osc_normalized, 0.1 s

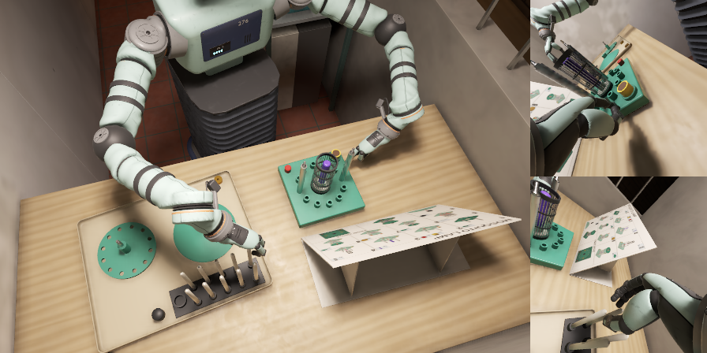R 669 -243 188, 0 0 -100, 76 65 0, 23, tips 13 22 105, 20 57 105, 6 57 106. L 547 201 37, 0 -4 -100, -14 99 -4, 0, tips 28 -65 80, 24 -90 103, 5 -34 54. Base. Camera 905 -325 1000, -41 22 -89, 49 87 -1

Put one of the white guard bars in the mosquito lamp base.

[-0.002, 0.000, -0.003, 0.000, 0.000, 0.000, 0.43, 0.000, 0.000, 0.000, 0.000, 0.000, 0.000, 0.000, 0.000, 0.000, 0.000, 0.000, 0.000, 0.000, 0.000, 0.000, 1.00, 0.000, 0.000, 0.000, 0.000, -0.007, -0.001, 0.000, 0.000, 0.000, 0.000, 0.000, 0.000]
